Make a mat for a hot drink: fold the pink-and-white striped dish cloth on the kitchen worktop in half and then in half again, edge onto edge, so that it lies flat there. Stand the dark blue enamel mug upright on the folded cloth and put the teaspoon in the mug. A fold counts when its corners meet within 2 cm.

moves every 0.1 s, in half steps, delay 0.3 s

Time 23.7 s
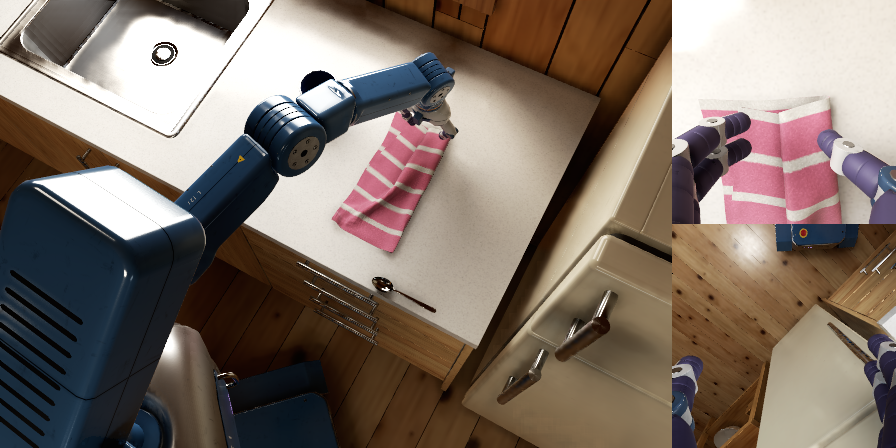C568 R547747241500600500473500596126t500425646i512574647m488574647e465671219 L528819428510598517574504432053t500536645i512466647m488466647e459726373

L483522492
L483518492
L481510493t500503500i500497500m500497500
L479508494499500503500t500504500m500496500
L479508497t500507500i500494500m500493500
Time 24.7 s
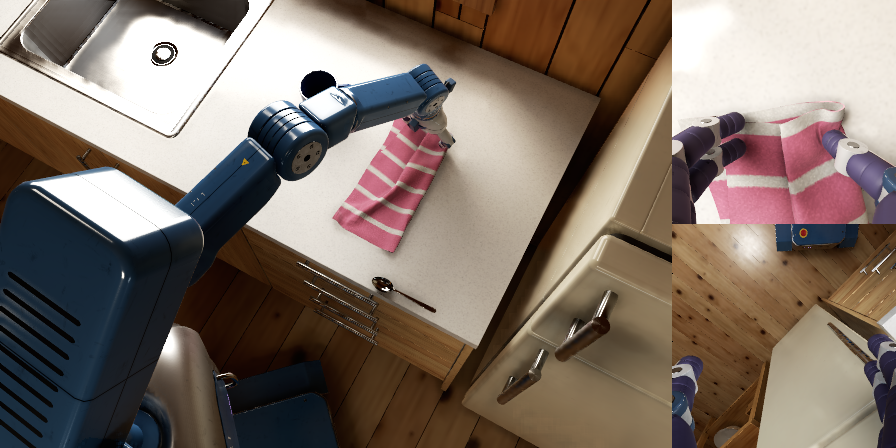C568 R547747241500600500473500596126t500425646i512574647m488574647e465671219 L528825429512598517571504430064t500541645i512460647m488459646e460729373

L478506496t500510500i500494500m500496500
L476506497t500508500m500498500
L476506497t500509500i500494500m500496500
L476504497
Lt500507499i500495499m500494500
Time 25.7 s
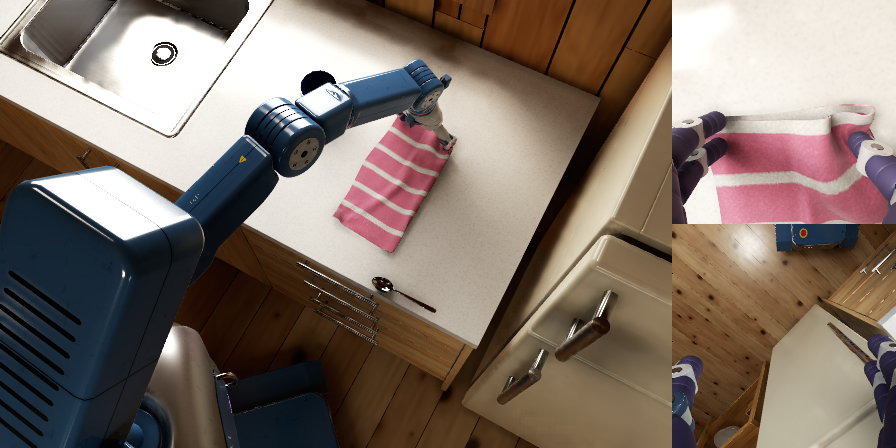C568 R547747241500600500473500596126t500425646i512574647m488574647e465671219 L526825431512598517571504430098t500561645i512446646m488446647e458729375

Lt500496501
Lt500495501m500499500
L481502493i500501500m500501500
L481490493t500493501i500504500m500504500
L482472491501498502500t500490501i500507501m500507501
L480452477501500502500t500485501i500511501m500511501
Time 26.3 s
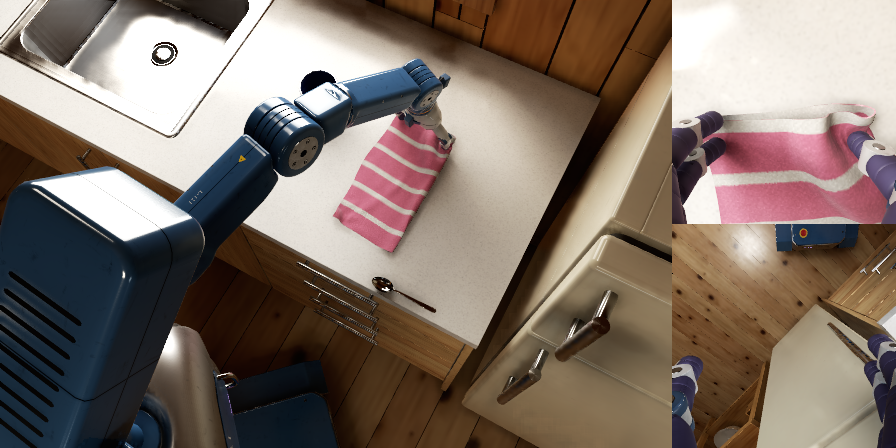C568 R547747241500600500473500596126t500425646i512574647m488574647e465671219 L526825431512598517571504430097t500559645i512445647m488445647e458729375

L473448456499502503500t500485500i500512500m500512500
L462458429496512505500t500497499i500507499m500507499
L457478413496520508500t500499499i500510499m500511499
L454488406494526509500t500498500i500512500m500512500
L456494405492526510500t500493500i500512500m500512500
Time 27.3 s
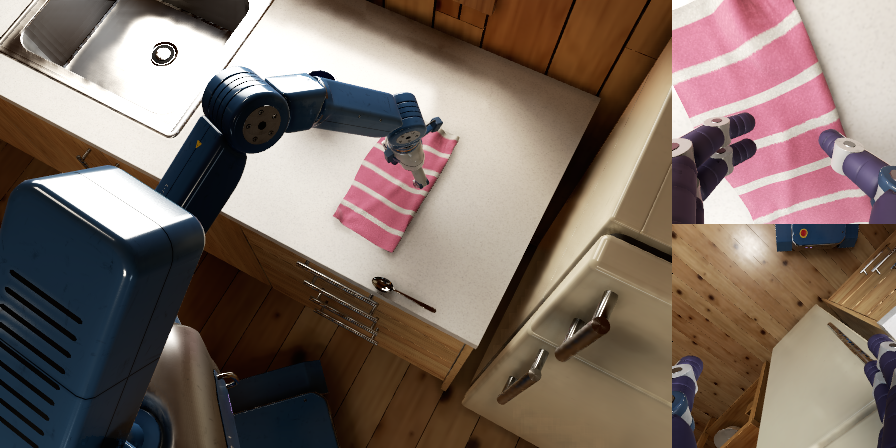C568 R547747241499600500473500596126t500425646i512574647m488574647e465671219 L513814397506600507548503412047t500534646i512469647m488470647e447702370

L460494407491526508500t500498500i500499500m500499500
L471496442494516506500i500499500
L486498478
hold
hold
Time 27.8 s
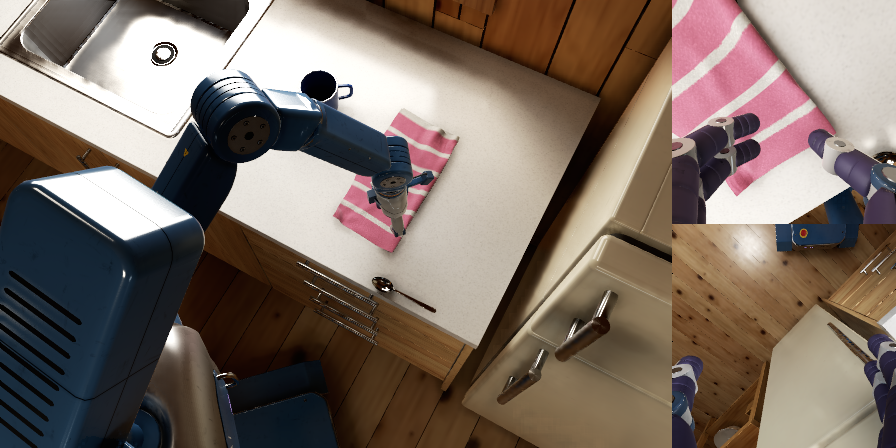C568 R547747241500600500473500596126t500425646i512574647m488574647e465671219 L505813374501600501527501404039t500528645i512472646m488473646e447693362

L492498503
hold
L473500506
L439508517
L414516526499500503500
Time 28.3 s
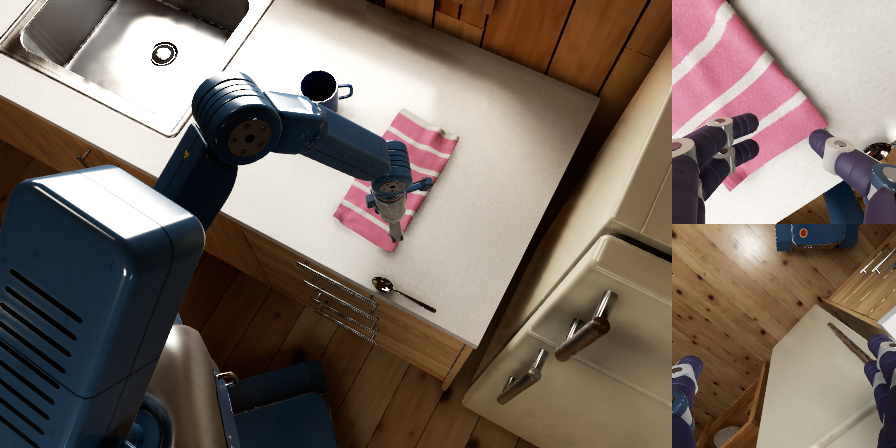C568 R547747241500600500473500596126t500425646i512574647m488574647e465671219 L505813373500600500527500404039t500529645i512472646m488472646e447693361

L403520528
L417522519
L442524507
L461526499
L469528497
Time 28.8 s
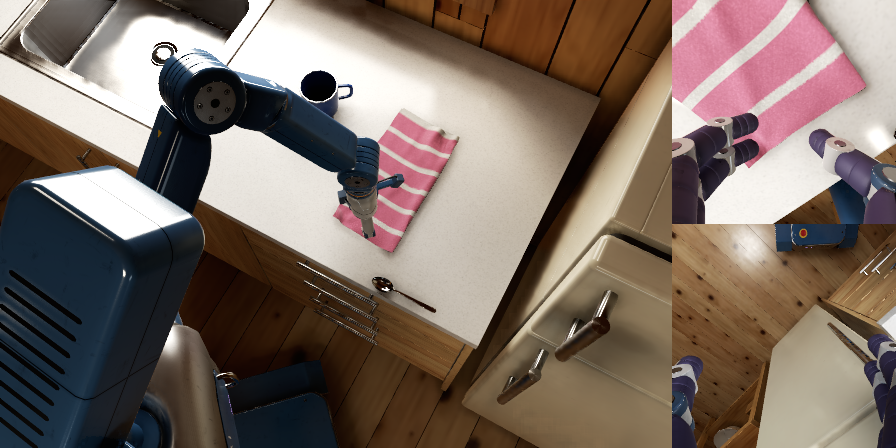C568 R547746242500600500473500596126t500425646i512574647m488574647e465671219 L489817377500600499526499403039t500529645i512472646m488472646e430697377

L472526497
L476520499
L481512501
L483504499
L484488498m500499501
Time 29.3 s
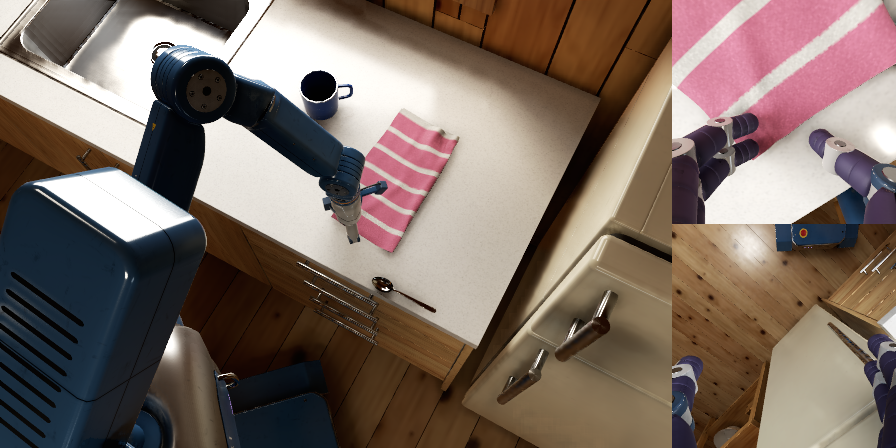C568 R547747241500600500473500596126t500425646i512574647m488574647e465671219 L484825377499600500526500404039t500529645i512472646m488472646e429702381

L486466500
L497454499
L516460494
L537474490500502500500
L555488485500504500500
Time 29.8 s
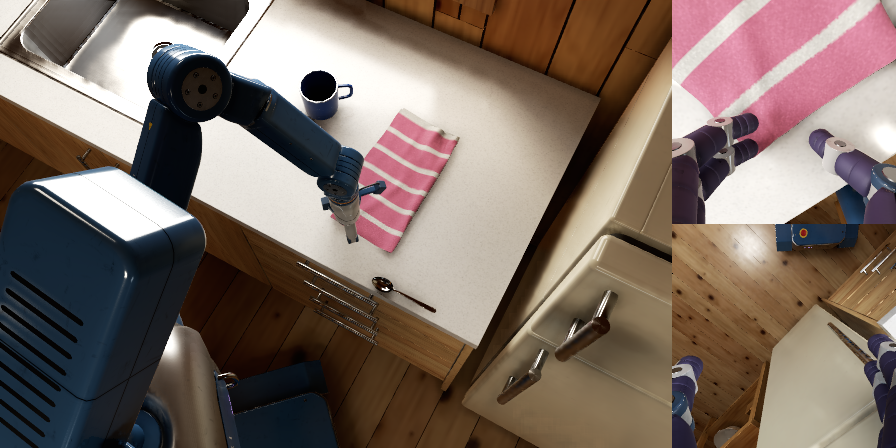C568 R547747241499600500473500596126t500425646i512574647m488574647e465671219 L484820377499600500526500404040t500529645i512472646m488472647e427700381

L565494483500504500500
L570496482
L550496486501502497500
L522498493
hold
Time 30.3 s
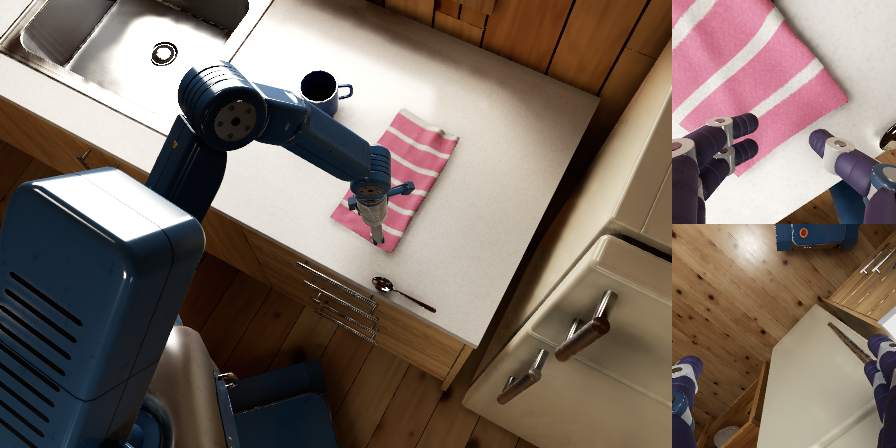C568 R547747241500600500473500596126t500425646i512574647m488574647e465671219 L500817373499600500524501403040t500529645i512472646m488472647e446694364

hold
hold
hold
L493516504
L493534504500500500500
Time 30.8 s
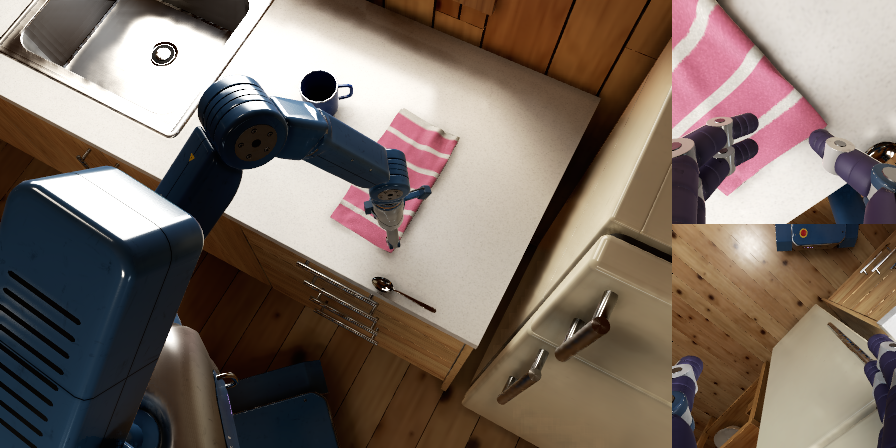C568 R547747241500600500473500596126t500425646i512574647m488574647e465671219 L504817372500600500523500403040t500529645i512472646m488472647e449694361

L493536504
L493526504
L492512503
hold
L491498501
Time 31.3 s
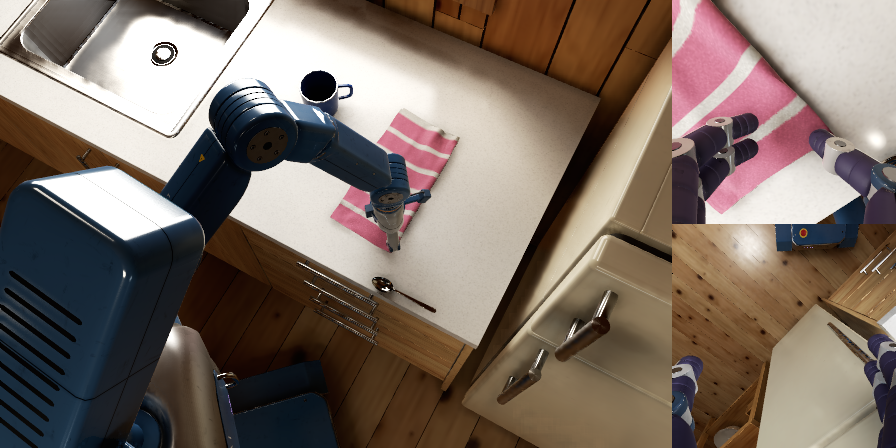C568 R547747241500600500473500596126t500425646i512574647m488574647e465671219 L504824372500600500523500403040t500529645i512472646m488472647e452698362

hold
hold
hold
hold
L492496503
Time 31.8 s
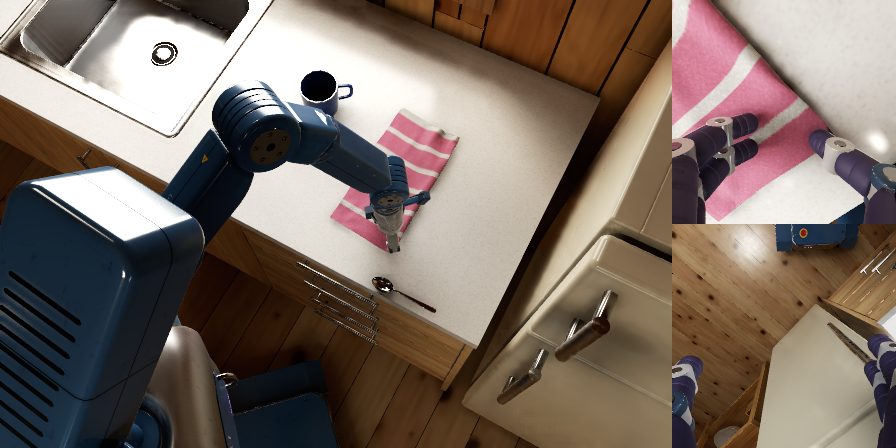C568 R547747241500600500473500596126t500425646i512574647m488574647e465671219 L504824372500600500523500403040t500529645i512472646m488472647e453699362

hold
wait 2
L492500503
L492502503
L492502503
L492502503
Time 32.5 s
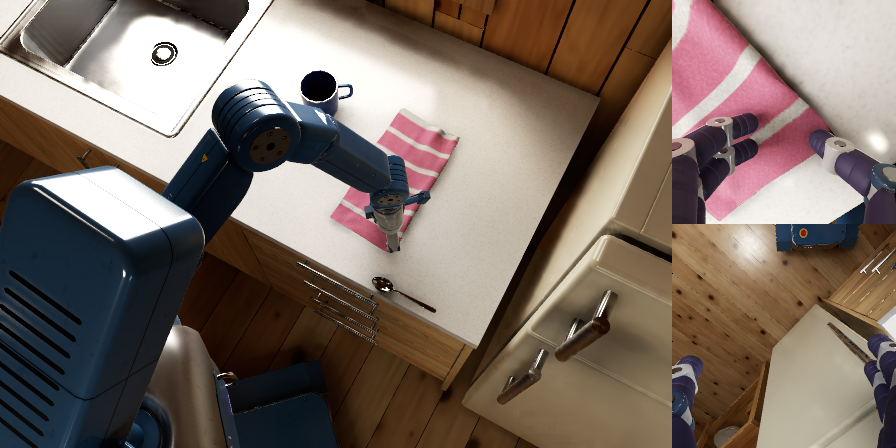C568 R547747241500600500473500596126t500425646i512574647m488574647e465671219 L504824372500600500523500403040t500529645i512472646m488472647e452699362

Lt500497499i500502500m500503499
L492502503t500491498i500506499m500507498
Lt500486496i500510498m500511497
Lt500486496i500511497m500511497
Lt500492498i500508499m500508499
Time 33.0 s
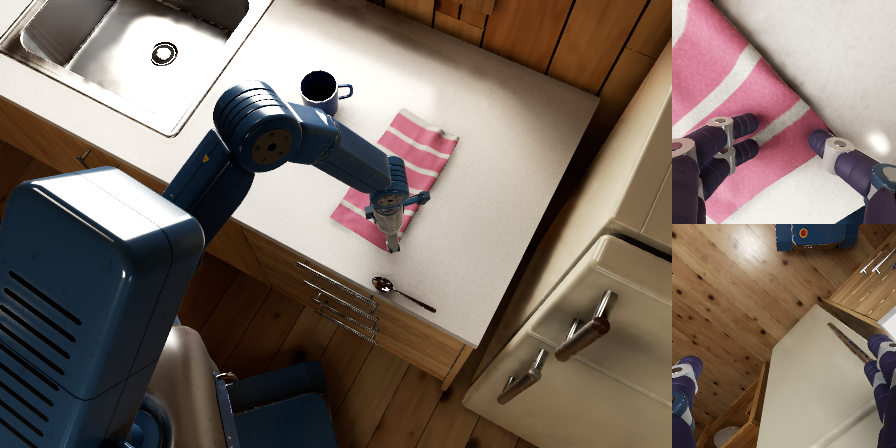C568 R547747241500600500473500596126t500425646i512574647m488574647e465671219 L504825372500600500523500403034t500526644i512474646m488474646e453699362

L492500503t500498501i500503500m500503501
L492502503t500502502i500500501
L491502501t500503502i500499501m500499501
Lt500503502i500499502
L492504503t500503502i500498502m500498502
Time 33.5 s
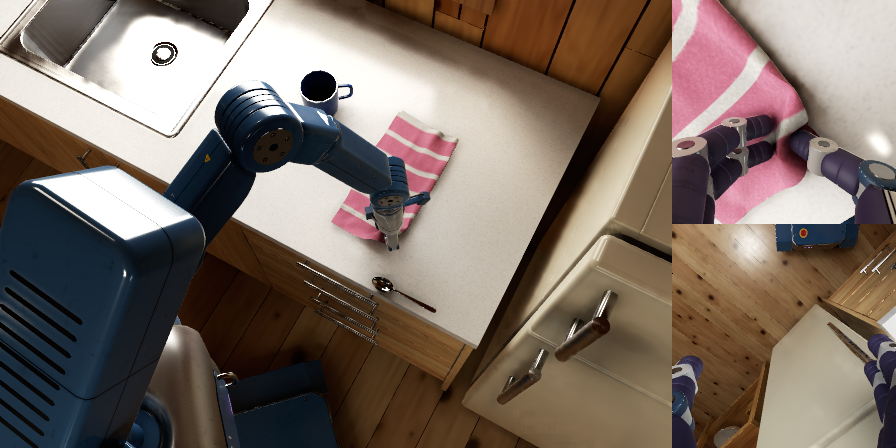C568 R547747241500600500473500596126t500425646i512574647m488574647e465671219 L504826372500600500523500403013t500514642i512484644m488485644e453700362

L492504503t500504501i500498501
Lt500505501i500496501m500496501
L492504503t500507502i500495501m500494501
L492502503t500506502i500495501
Lt500507502i500495502m500494502
Li500495502m500494502
Lt500500501i500500501m500499501
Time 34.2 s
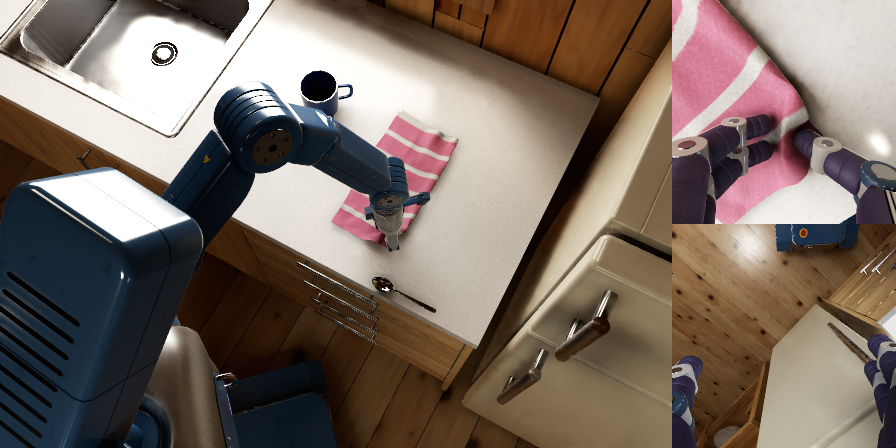C568 R547747241500600500473500596126t500425646i512574647m488574647e465671219 L504825372500600500523500403019t500518644i512482645m488482645e453700362

Lt500492498i500505499m500505499
Lt500486495i500509497m500510497
Lt500487495i500510497m500510497
Lt500491497i500508498m500508498
Lt500495499i500506499m500505499
Lt500497500
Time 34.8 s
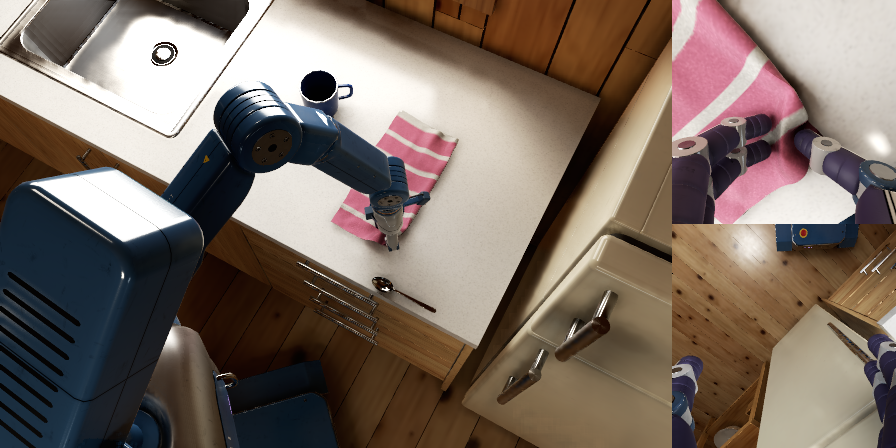C568 R547747241500600500473500596126t500425646i512574647m488574647e465671219 L504826372500600500523500403005t500510641i512487644m488488644e453700362

L491500501t500499501i500502500m500501500
L492502503t500502502i500500501m500500501
Lt500503503i500498502m500499502
Lt500504502m500498502
Lt500504502
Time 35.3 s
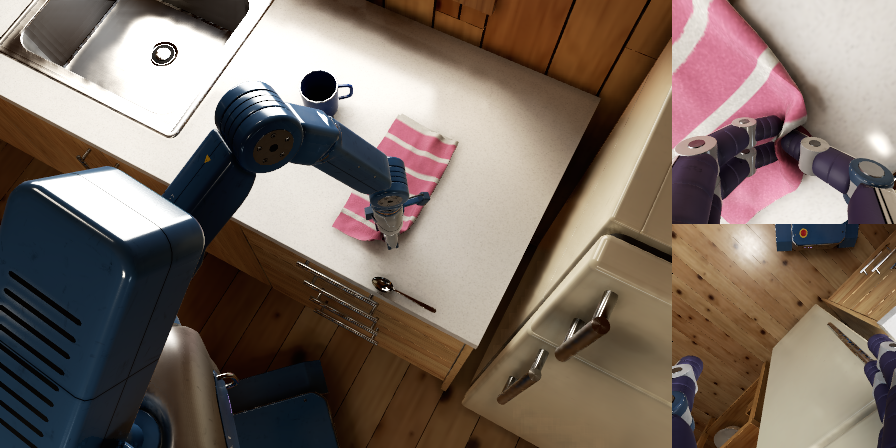C568 R547747241500600500473500596126t500425646i512574647m488574647e465671219 L504826372500600500523500403000t500507642i512491644m488491644e453700362

Lt500500501i500501500m500501500
Lt500494498i500505499m500505499
Lt500491497i500507498m500507498
Li500507498
Lm500507498
Lt500492496i500507498
Lt500491496
hold
Li500507497
L492496506m500507497
L492482513
L491470518
L492464520i500508497
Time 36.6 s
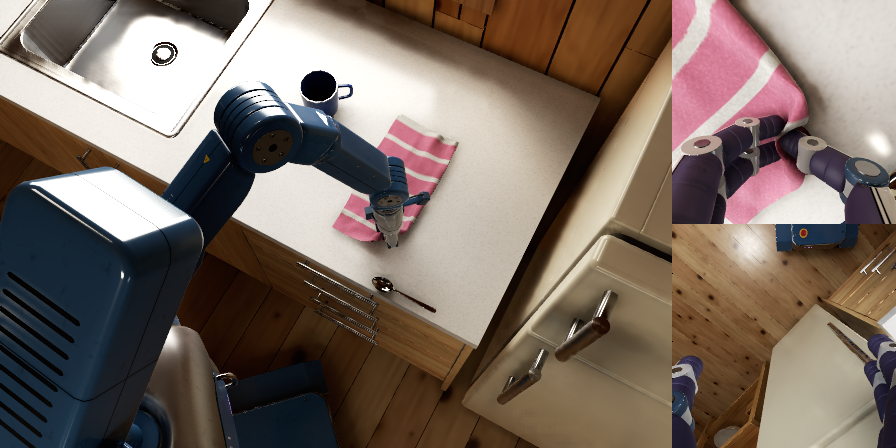C568 R547747241500600500473500596126t500425646i512574647m488574647e465671219 L504825372500600500523500403000t500506643i512493645m488493645e453700362

L489470517m500508497
hold
hold
hold
hold
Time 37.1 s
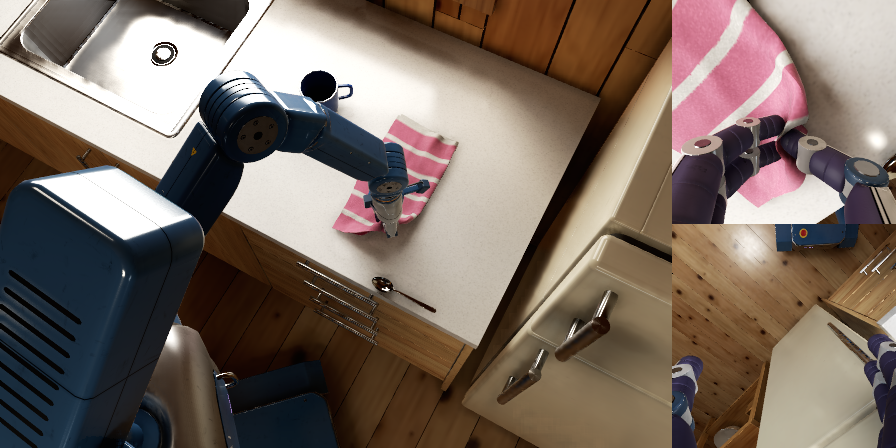C568 R547746241500600500473500596126t500425646i512574647m488574647e465671219 L504819376500600500523500403000t500506643i512493645m488493645e448697365

Lt500490496
hold
L486488514494500494500
L478476536482502481500t500490495i500509497m500509497
L477472556478512478500
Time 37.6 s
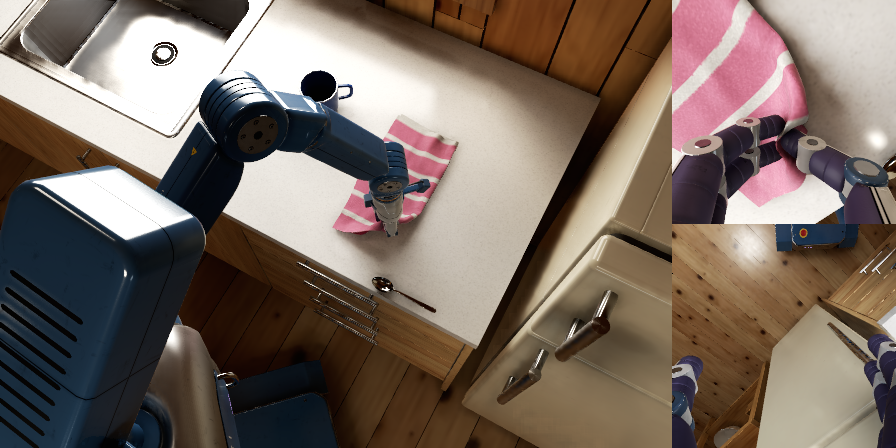C568 R547747241500600500473500596126t500425646i512574647m488574647e465671219 L504819376500600500523500403000t500506643i512493645m488493645e448697365

L482482570486526490500
L492490575494538502500t500489495i500509496
L500496569497540507500m500509496
L505498566498540508500
L505498566500542507500
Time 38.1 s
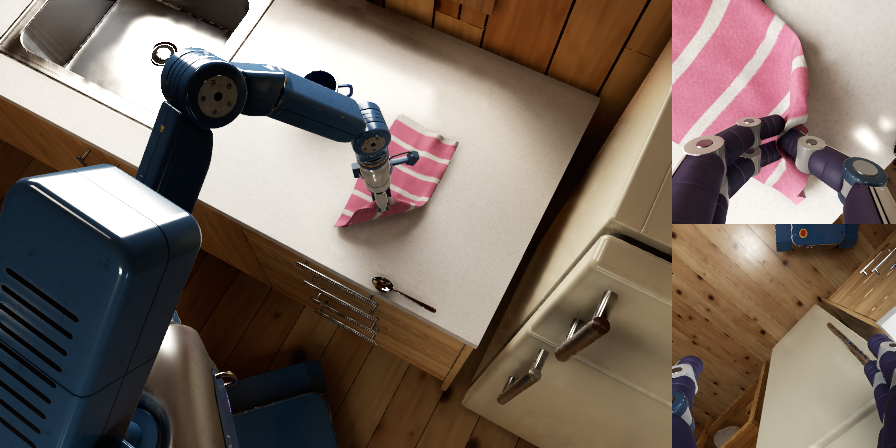C568 R546746242500600500473500596126t500425646i512574647m488574647e465671219 L502815390509598485505485401000t500506644i512493646m488493645e434703380

L506496563505542504500
L509494554516542499500
L513492544523540494500
L517490539524542493500
L517490539524542493500
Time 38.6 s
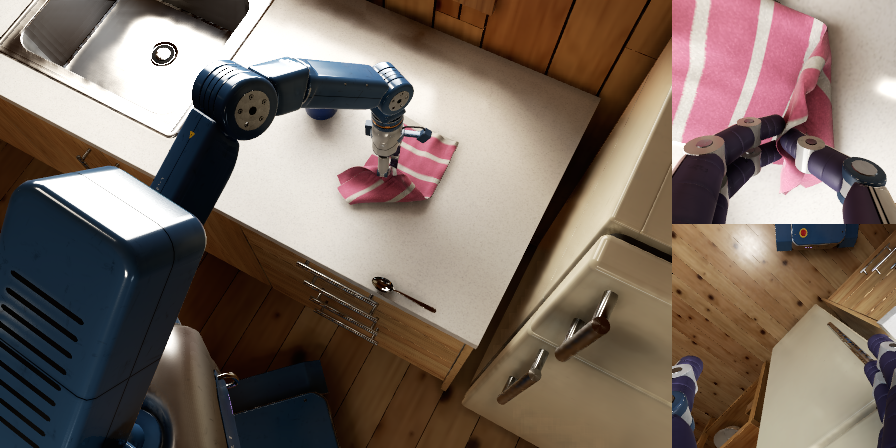C568 R547747242500600500473500596126t500425646i512574647m488574647e465671219 L506815406500599486469487406000t500506644i512493646m488493645e443710379

L517490539524540493500
L510492534520530494500
L499494517509514496500i500510496
L492496506503504498500
L490494499
